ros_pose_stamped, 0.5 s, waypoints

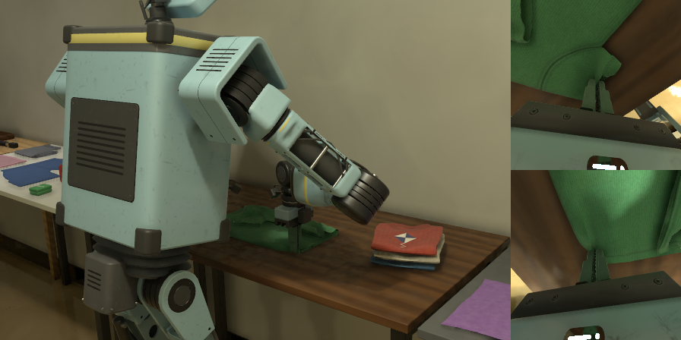R 318 -142 794, 0 0 -100, 100 1 0, 3. L 251 116 794, 0 -2 -100, -86 -51 1, 4. Base. Camera -862 -1069 1408, 72 65 -26, 66 -75 -5
right_pose: {position: {x: 0.3184, y: -0.1415, z: 0.7941}, orientation: {x: -0.704, y: -0.710, z: -0.002, w: 0.001}}
right_gripper: {position: 0.0032}
left_pose: {position: {x: 0.2507, y: 0.1162, z: 0.7944}, orientation: {x: 0.869, y: -0.495, z: 0.004, w: 0.008}}
left_gripper: {position: 0.0042}
base: {forward: 0.0000, left: 0.0000, turn_left: 0.000}

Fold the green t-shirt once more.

right_pose: {position: {x: 0.3214, y: -0.1414, z: 0.7972}, orientation: {x: -0.705, y: -0.709, z: -0.001, w: 0.003}}
right_gripper: {position: 0.0045}
left_pose: {position: {x: 0.2565, y: 0.1176, z: 0.8054}, orientation: {x: 0.861, y: -0.508, z: 0.000, w: 0.006}}
left_gripper: {position: 0.0041}
base: {forward: 0.0002, left: -0.0002, turn_left: 0.000}
